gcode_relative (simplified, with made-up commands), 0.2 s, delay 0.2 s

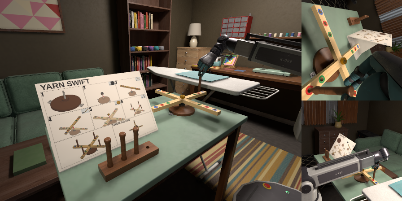R 639 66 207, 42 10 -90, -23 97 0, 14, tips 16 32 122, 24 60 122, 7 63 123, -8 29 71, -17 30 63. Base. Camera 68 926 400, 73 -58 -36, -62 -79 0

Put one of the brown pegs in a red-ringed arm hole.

G91 G1 X-1.0 Y0.1 Z-6.4 A0.0 B0.0 C0.0 S0.2
